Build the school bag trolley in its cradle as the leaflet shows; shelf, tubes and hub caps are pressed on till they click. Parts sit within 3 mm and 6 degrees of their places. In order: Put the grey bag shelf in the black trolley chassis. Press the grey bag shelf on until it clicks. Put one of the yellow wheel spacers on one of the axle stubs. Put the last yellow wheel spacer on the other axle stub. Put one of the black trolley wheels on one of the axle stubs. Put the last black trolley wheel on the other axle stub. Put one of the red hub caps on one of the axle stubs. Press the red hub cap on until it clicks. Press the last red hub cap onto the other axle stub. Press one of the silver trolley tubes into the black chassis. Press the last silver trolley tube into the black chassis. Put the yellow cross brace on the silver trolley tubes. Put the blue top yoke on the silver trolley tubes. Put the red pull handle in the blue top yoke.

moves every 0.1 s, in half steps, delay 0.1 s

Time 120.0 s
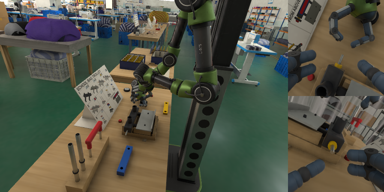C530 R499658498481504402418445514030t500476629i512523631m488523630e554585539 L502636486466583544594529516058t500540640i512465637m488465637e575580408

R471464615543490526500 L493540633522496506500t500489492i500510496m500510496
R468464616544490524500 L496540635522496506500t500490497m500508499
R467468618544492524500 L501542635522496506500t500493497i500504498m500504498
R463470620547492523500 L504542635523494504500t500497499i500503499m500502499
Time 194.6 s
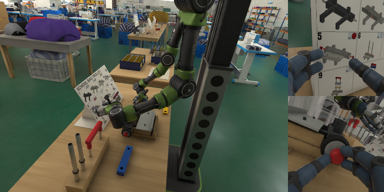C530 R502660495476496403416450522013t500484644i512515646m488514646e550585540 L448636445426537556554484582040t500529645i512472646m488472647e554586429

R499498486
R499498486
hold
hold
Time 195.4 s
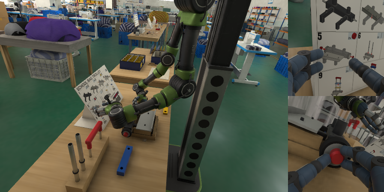C530 R501660492476495403416450523013t500484644i512515646m488513646e550585539 L448636445426537556554484582040t500529645i512472646m488472647e554586429

R498500487
R498500480m500477489
R498500476
R499500471
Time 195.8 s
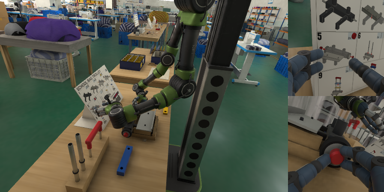C530 R501660490476495403416450523012t500484644i512514646m488513646e550585539 L448636445426537556554484582040t500529645i512472646m488472647e554586429

R499500471t500528485i500478490m500478490
R498498476
R500498488
R504498500
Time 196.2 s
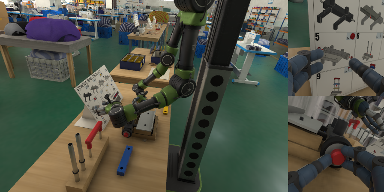C530 R500660490476495403417450523012t500486643i512516646m488515646e549585539 L448636446426537556554485582040t500529645i512472646m488472647e554586429

R507498509
R507498511
R506498510
hold
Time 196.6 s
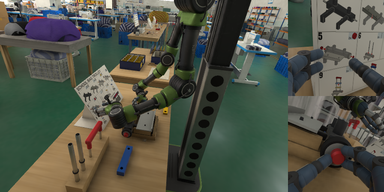C530 R501660490476495403416450523012t500486643i512516646m488515646e550585539 L448636444426536556554484583040t500529645i512472646m488472647e554586429

hold
hold
L502498501
hold
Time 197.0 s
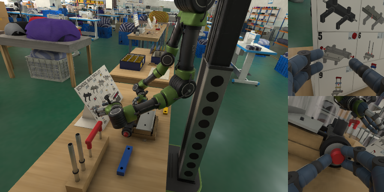C530 R501660491476495403416450523013t500485643i512516646m488514646e550585539 L448636445426537556554484582040t500529645i512472646m488472647e554586429

Rt500521490i500482493m500483493 L504496500
Rt500507497i500494498m500494498 L519490495499500506500
R502498501t500499500i500501500m500501500 L534480490498500511500
Rt500498500i500502500m500502500 L551470484497498517500
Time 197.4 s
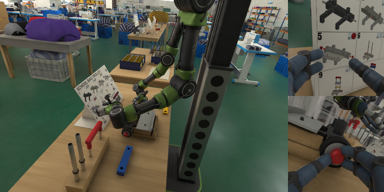C530 R501660491476495403416450523014t500484644i512516646m488515646e550585539 L449635444425536556554485583040t500529645i512472646m488472647e555586430

R503498507t500498500i500503500m500503500 L563464480496498519500
R507500520t500497500i500504500m500504500 L566462479495496520500
R508500537502502501500t500492501i500508500m500509500 L562464479495496520500
R508496556505506503500i500506500 L554470483495498516500
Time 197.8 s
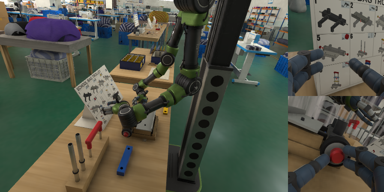C530 R501660493476495403416450523021t500481644i512520646m488519647e550585539 L458630441421530554554492583040t500529645i512472646m488472647e562585434

R505492573509512505500m500505500 L544474484496498514500
R499480583514522511500 L529482490
R493468589521530515500 L517490494
R487452592525536520500
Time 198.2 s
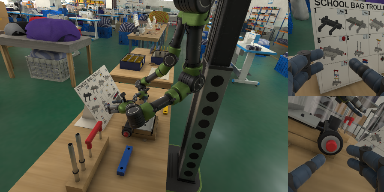C530 R501659504469499405420446526033t500474645i512525647m488525647e556586540 L465626439419525553554498584040t500529645i512472646m488472647e567583440

R482442592527540521500
R477434593527540521500
R474428594528542519500
R472424598527540521500
